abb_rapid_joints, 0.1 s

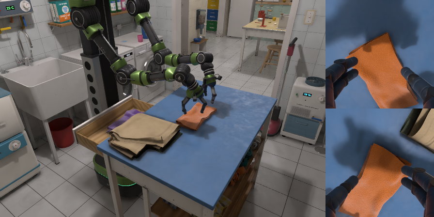R joints -10 31 76 16 -71 156, 690 -89 963, -3 0 -100, -83 -55 3, 75, tips 0 -47 145, 12 45 146, -12 45 147. L joints -9 31 76 16 -71 156, 692 93 963, -2 1 -100, 84 -55 -3, 75, tips 0 46 146, 12 -46 147, -12 -45 147. Torso joints 690. Base. Camera 1207 -1088 1638, -51 70 -51, 82 57 -3
T_ROB_R: MoveAbsJ [-9.6,30.5,76.0,15.9,-71.2,156.0], vmax, fine, tool0;
T_ROB_R: g_MoveTo 74.8;
T_ROB_R: Set_thumb [0.0,-46.6,145.3];
T_ROB_R: Set_index [11.5,45.3,146.4];
T_ROB_R: Set_middle [-11.5,45.3,146.7];
T_ROB_L: MoveAbsJ [-9.4,30.5,76.2,15.5,-71.2,155.9], vmax, fine, tool0;
T_ROB_L: g_MoveTo 74.9;
T_ROB_L: Set_thumb [0.0,46.4,145.9];
T_ROB_L: Set_index [11.5,-46.0,147.0];
T_ROB_L: Set_middle [-11.5,-45.3,146.6];
Set_torso [690.2];
Set_base [0.0,0.0,0.0];

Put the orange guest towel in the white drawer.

T_ROB_R: MoveAbsJ [-10.4,33.6,67.7,15.3,-67.8,155.4], vmax, fine, tool0;
T_ROB_R: g_MoveTo 73.6;
T_ROB_R: Set_thumb [0.0,-46.2,145.8];
T_ROB_R: Set_index [11.5,45.0,146.8];
T_ROB_R: Set_middle [-11.5,44.9,146.7];
T_ROB_L: MoveAbsJ [-10.1,34.3,66.7,14.4,-67.8,155.3], vmax, fine, tool0;
T_ROB_L: g_MoveTo 73.8;
T_ROB_L: Set_thumb [0.0,45.0,145.9];
T_ROB_L: Set_index [11.5,-46.4,147.0];
T_ROB_L: Set_middle [-11.5,-43.5,146.6];
Set_base [-0.2,-0.2,0.0];
